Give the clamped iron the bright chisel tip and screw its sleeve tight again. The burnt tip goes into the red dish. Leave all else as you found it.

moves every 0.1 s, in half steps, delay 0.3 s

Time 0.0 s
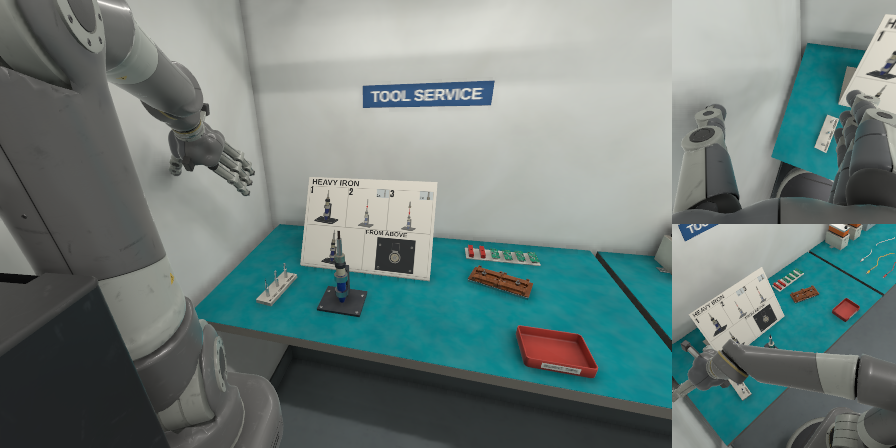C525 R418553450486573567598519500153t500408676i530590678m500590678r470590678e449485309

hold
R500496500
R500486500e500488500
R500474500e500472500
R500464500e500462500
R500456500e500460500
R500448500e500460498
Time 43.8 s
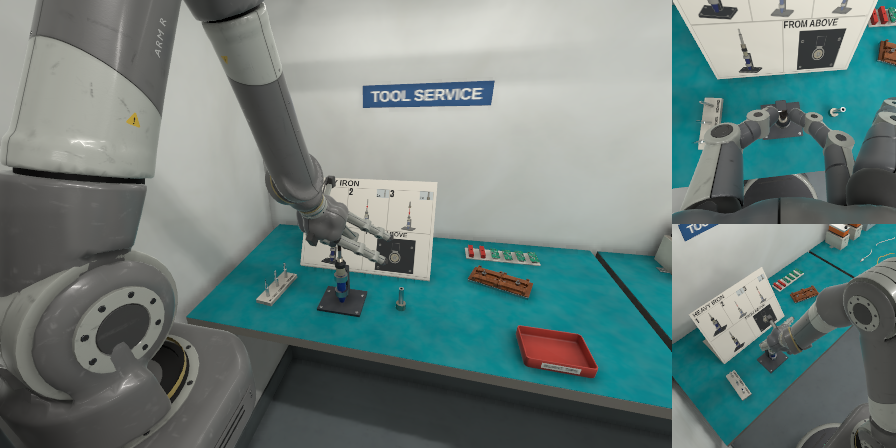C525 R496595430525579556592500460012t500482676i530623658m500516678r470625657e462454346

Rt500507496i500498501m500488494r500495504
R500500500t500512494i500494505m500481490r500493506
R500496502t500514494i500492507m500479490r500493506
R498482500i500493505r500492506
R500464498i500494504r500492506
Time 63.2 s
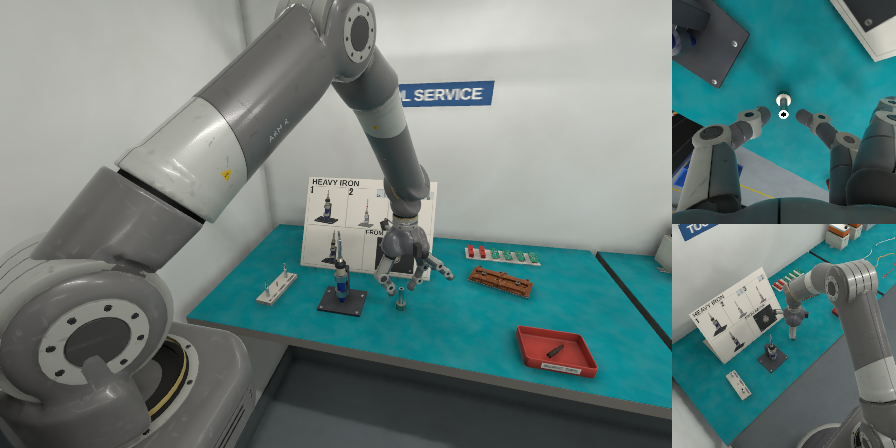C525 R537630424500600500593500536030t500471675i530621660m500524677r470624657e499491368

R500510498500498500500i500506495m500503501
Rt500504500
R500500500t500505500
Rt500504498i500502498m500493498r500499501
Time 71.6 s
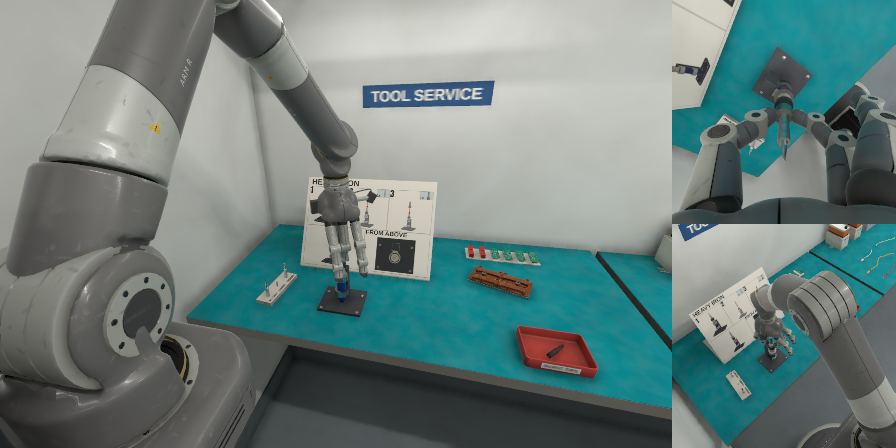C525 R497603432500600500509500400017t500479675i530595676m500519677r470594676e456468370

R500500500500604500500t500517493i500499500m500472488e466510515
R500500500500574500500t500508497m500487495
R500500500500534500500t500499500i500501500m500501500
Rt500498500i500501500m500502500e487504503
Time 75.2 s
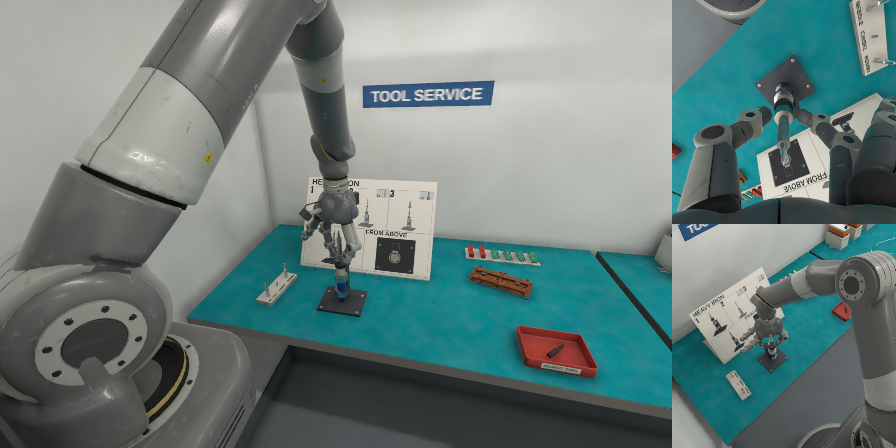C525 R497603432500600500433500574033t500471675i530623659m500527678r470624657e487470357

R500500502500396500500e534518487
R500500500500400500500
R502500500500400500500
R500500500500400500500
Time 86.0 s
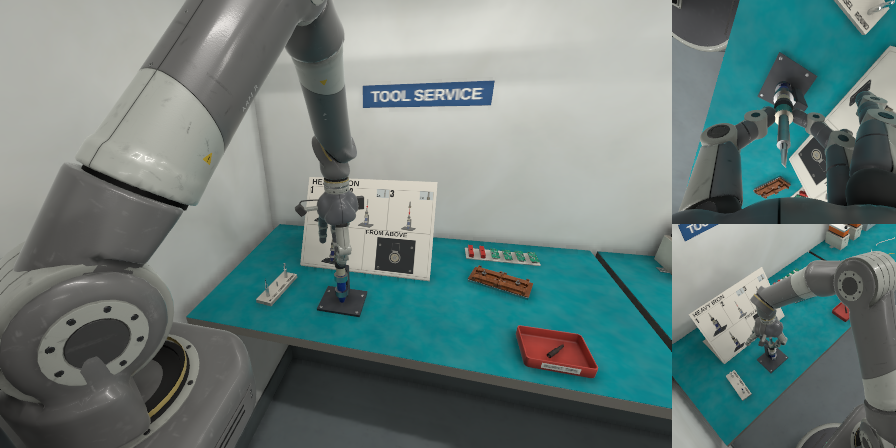C525 R497604432500600500501500600017t500478675i530599675m500519677r470594676e485470358

R498498502500608500500e475496513
R498498502500608500500i500497501
R498498502500606500500
R498498502500606500500
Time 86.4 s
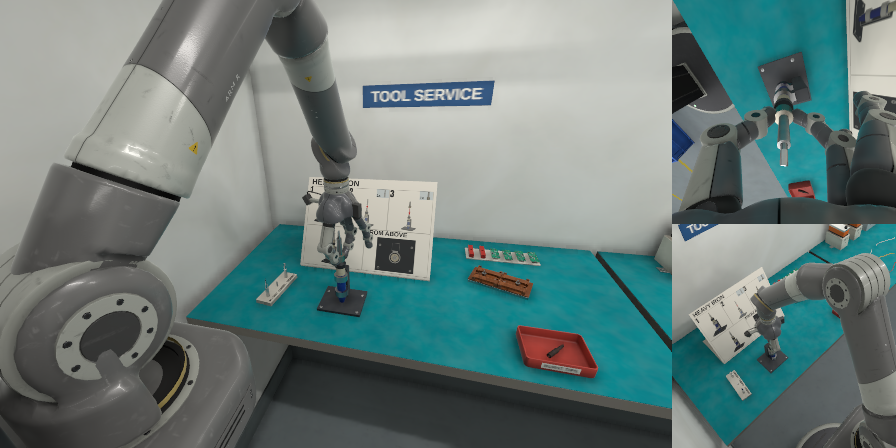C525 R497604432500600500574500567017t500478675i530597676m500519677r470594676e478468361

R498498502500606500500
R498498502500606500500
R498498502500606500500
R500498502500608500500
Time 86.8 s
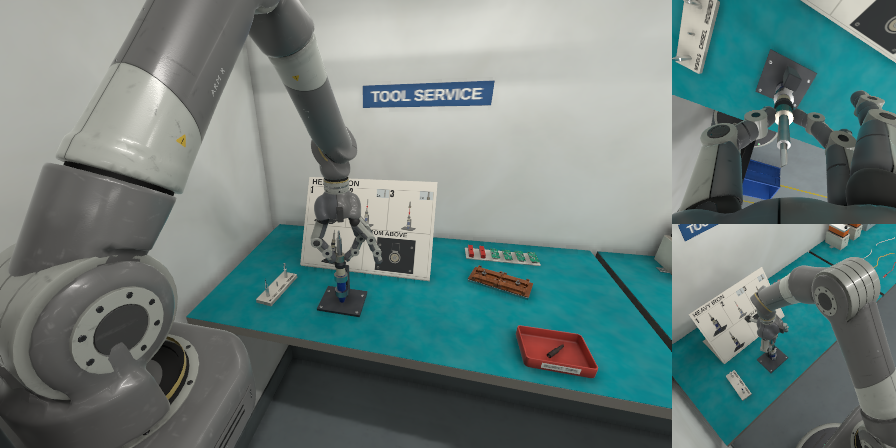C525 R497604431500600500600500491017t500478675i530595676m500519677r470594676e471468364

R500500502500606500500
R500500502500606500500e470502514
R500498502500608498500
R500498502500608498500
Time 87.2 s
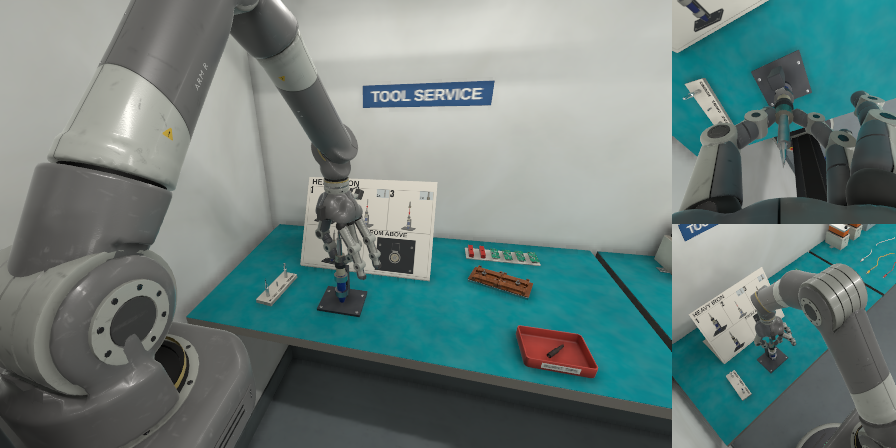C525 R497604432499600500561500420017t500479675i530595676m500519677r470594676e463468368

R500498502500606500500
R502498502500606500500e468508515
R502500500500606500500
R500498500500598500500t500515494m500476490
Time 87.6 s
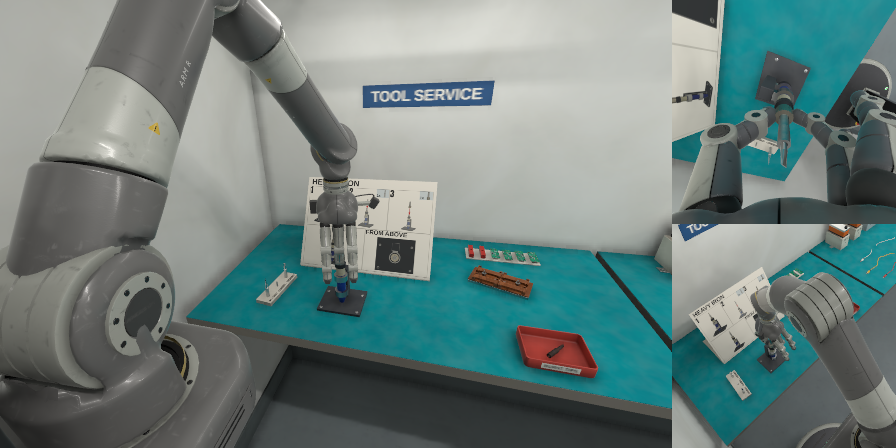C525 R497604432500600500492500400017t500479675i530595676m500519677r470594676e457468370

R500498500500562498500t500505498m500492497
R500498500500524498500t500499500m500501500
Rt500498500m500502500
Rt500497500m500502500
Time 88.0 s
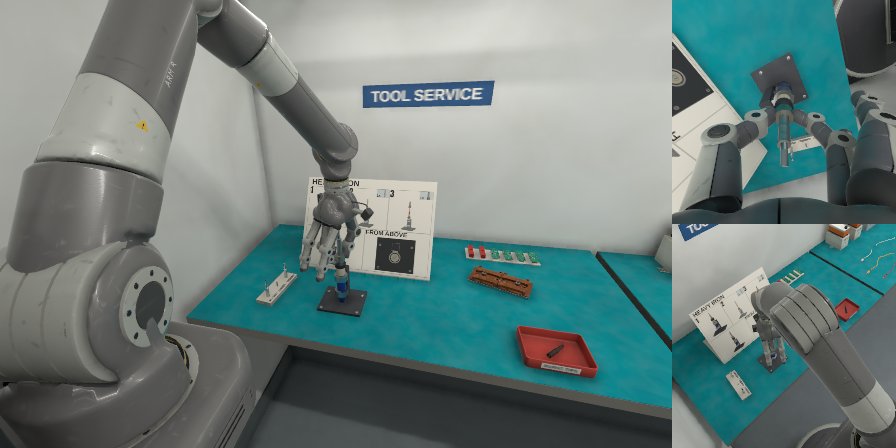C525 R497604432499600500426500433018t500479675i530595676m500519677r470594676e450470374

Rt500496500m500503500
Rt500495500i500514492m500504500r500514493
Ri500517491m500504500r500517491
R500502500500468500500i500517490r500521488
R500502500500422500500i500515490r500515490
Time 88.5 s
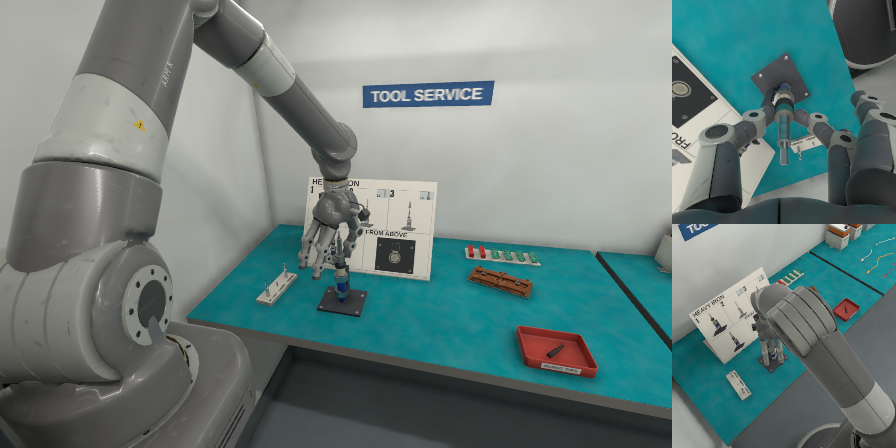C525 R497604432500600500423500437025t500475675i530595676m500523678r470594676e448471374

R502500498500398500500i500513490r500512491
R502498498500394500500i500510492r500509493
R500498500500392500500i500506495r500506495
R498500500500394500500
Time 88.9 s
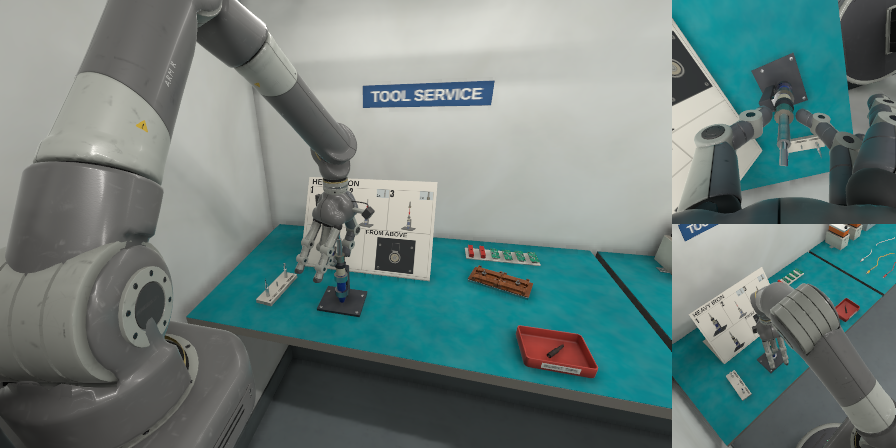C525 R497604432500600500444500417032t500472675i530614666m500527678r470615665e451470373

R500500500500394500500r500501499
R500500500500394500500i500501499
R500500500500394500500
R500500500500394502500
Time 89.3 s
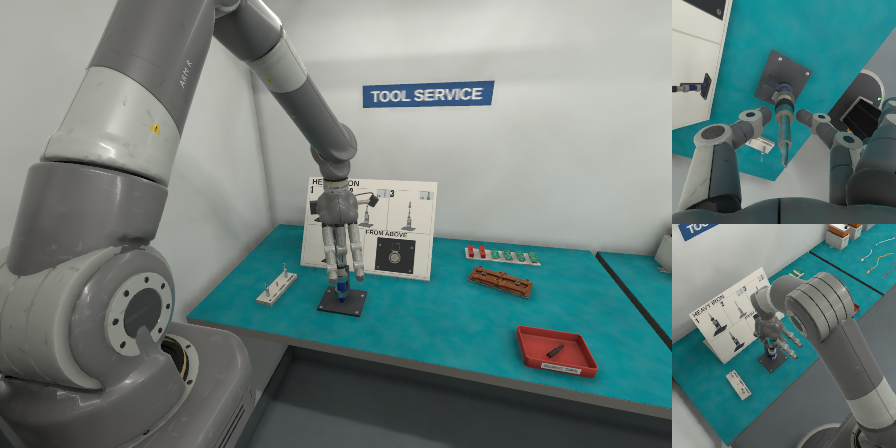C525 R497604432500600500533500406032t500471675i530624657m500527678r470624658e460468369

R500500500500394502500
R500500500500394500500e538500484
R500500498500394500500
R500498498500394500500
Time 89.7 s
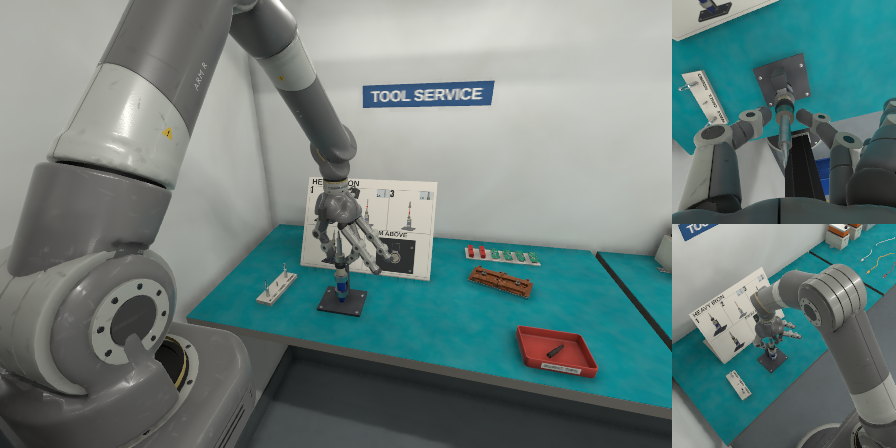C525 R497604432500600500587500451032t500471675i530625657m500527678r470625657e466468367

R500500500500394500500
R500500500500394500500
R500500500500394500500
R500500500500394500500
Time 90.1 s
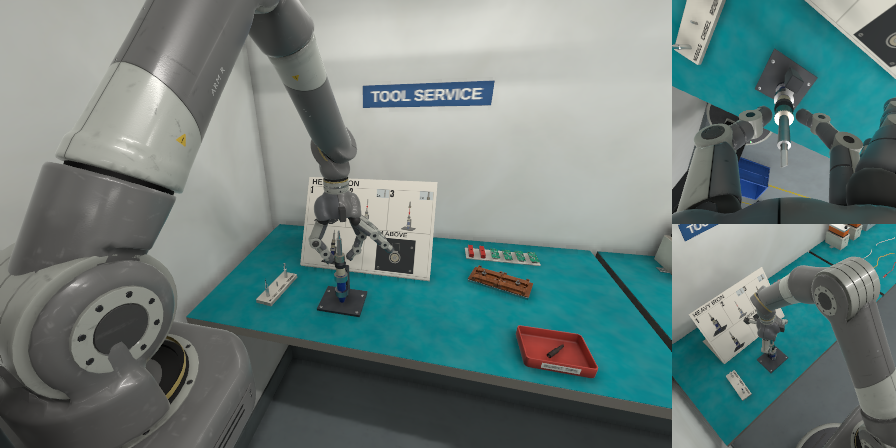C525 R497604432500600500595500531032t500471675i530625657m500527678r470625657e473468363

R500500500500394500500
R500500500498394500500e538510484
R500500498498394500500
R500500498500394502500
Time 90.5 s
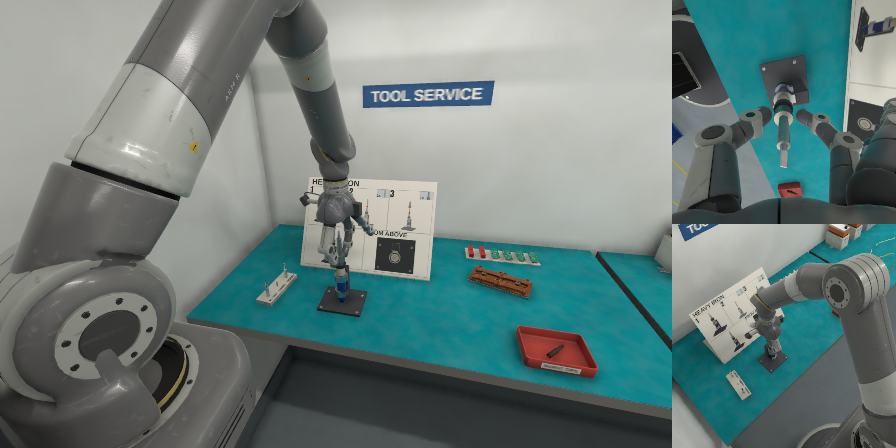C525 R497604432500600500541499591032t500471675i530625657m500527678r470625657e480468360

R500500500500394502500
R500500500500394500500
R500500500500394500500
R500500500500394500500
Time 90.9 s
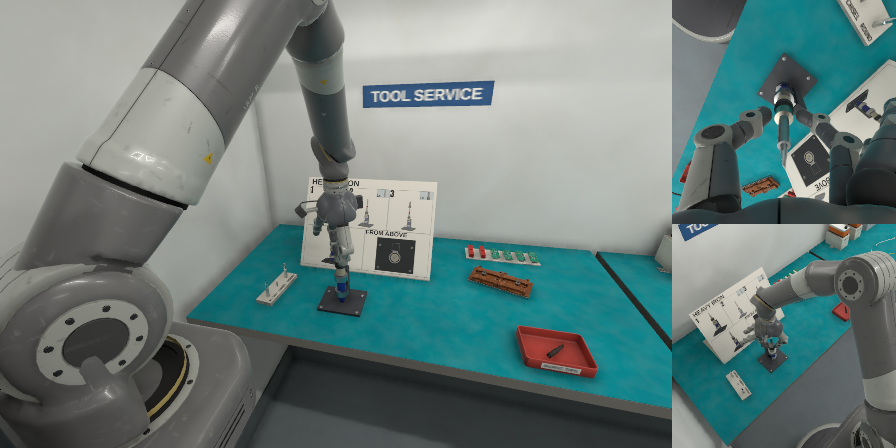C525 R497604432500600500460500592032t500471675i530625657m500527678r470625657e488471357

R500500500500396500500
R500500500500398500500
R500500502500398500500
R500500500500398500500
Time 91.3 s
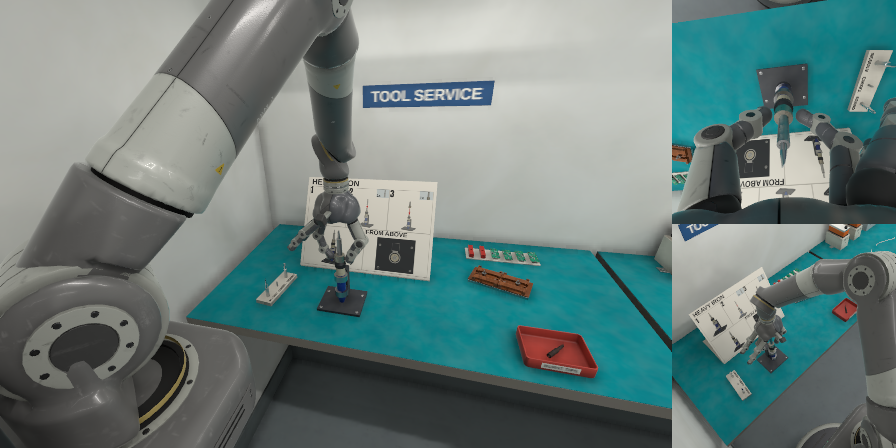C525 R497604432500600500403500523032t500471675i530625657m500527678r470625657e496474354

R500500500500398500500e532520487
R498502500500400500500e551536481
R500502500500418500500t500504500m500495500e556544478
R502500500500458500500
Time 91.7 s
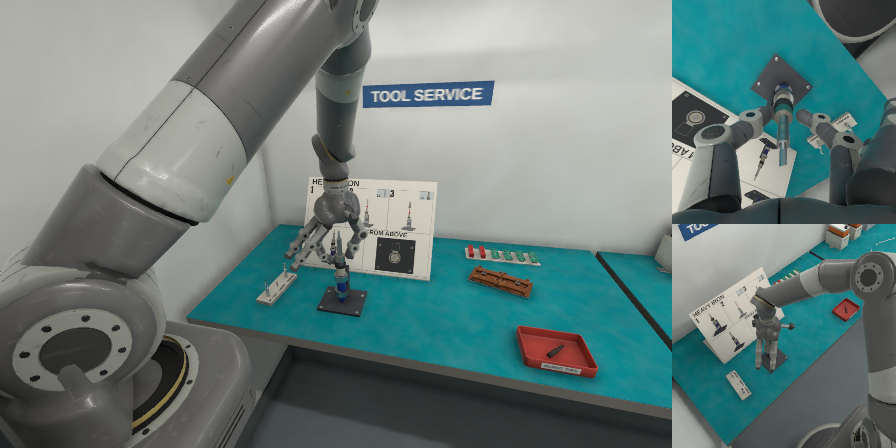C525 R497604432500600500411500455032t500471675i530625657m500527678r470625657e500476352

R500500500500488500500
Rt500504500m500495500
R500500500m500496500
Rt500500501m500499499
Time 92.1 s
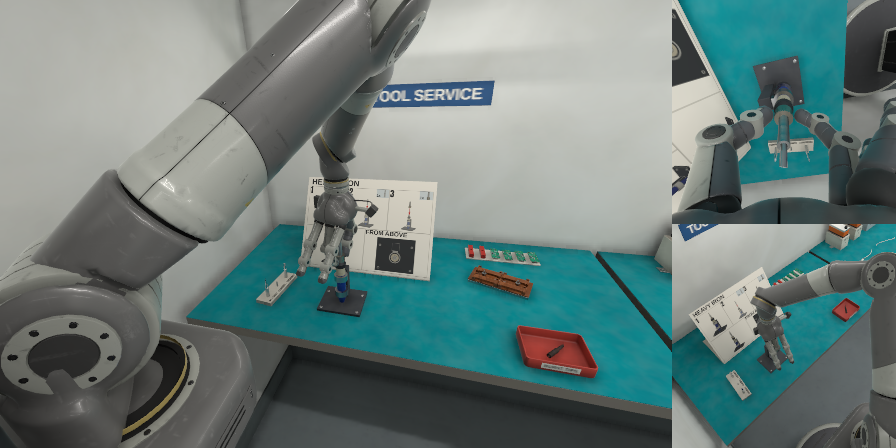C525 R497604432500600500450500413027t500474675i530625657m500524678r470625657e509483348

Rt500507498i500496503m500488495r500496503
R500500500500520500500t500515494i500493506m500475489r500493506
R500500500500560500500t500523490i500493506m500466483r500493506e475480511
R500498500500590500500i500492506r500492506
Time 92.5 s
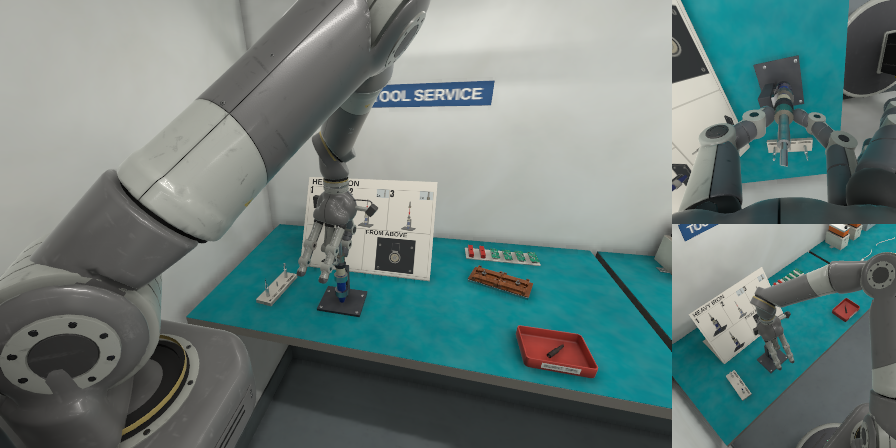C525 R497604432500600500450500413022t500476676i530625657m500521678r470625657e509483348

R500498500500600500500t500522490i500492506m500466483r500492506
R500498500500600500500i500492506r500492506
R500498500500600500500t500523490i500492505r500492505
R500498500500600500500i500492505r500492505
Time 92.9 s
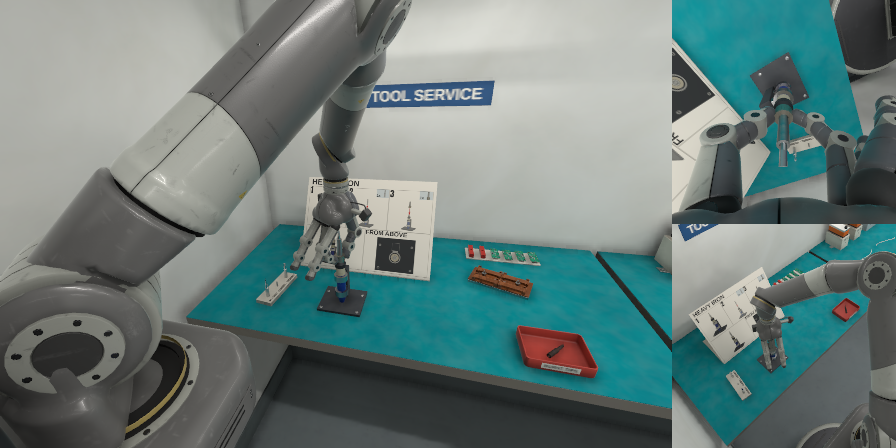C525 R497604432500600500420500440017t500478675i530617663m500518677r470617663e505480350

R500498498500602500500i500492505r500492505
R500498498500604500500i500492505m500467484r500492505
R498498498500604500500i500492504r500492504
R498498498500606500500e473486510
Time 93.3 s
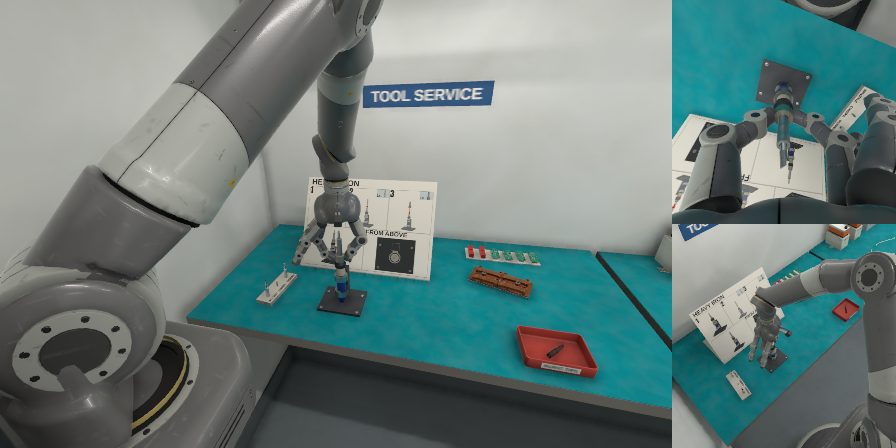C525 R497604432500600500403500523017t500478675i530606670m500518677r470606670e498475353

R498498500498606500500i500495502
R498498500498604500500i500496502r500497501
R498498500500604500500
R498498500500604500500
